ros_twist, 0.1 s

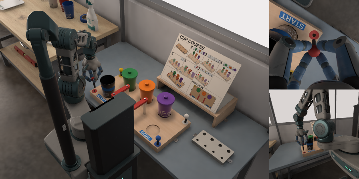R 357 -263 102, 0 0 -100, 97 -25 0, 22, tips 0 -20 156, 21 0 156, 0 20 156, -20 0 157. Base. Camera -794 437 1226, 55 -49 -68, -67 -74 0

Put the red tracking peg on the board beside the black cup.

twist: {linear: {x: -0.004, y: 0.004, z: -0.017}, angular: {x: 0.00, y: 0.00, z: 0.00}}
gripper: {position: 0.007}
thumb: {thumb_x: 0.000, thumb_y: 0.000, thumb_z: 0.000}
index: {index_x: -0.006, index_y: -0.010, index_z: -0.003}
middle: {middle_x: 0.000, middle_y: 0.000, middle_z: 0.000}
ring: {ring_x: -0.007, ring_y: -0.010, ring_z: 0.008}
cmd_vel: {linear: {x: 0.000, y: 0.000}, angular: {z: 0.00}}
